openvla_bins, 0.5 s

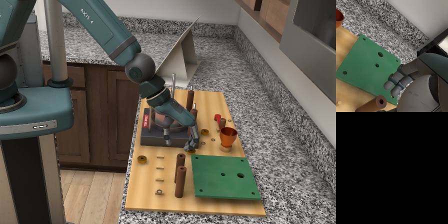R 29 86 874, -7 87 49, 96 19 -20, 35, tips 15 22 124, 24 72 126, 7 72 126. Base. Camera 1556, 8 -87 -49

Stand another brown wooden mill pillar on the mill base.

129 132 127 128 128 128 92 128 128 128 128 128 128 128 128 128 128 128 128
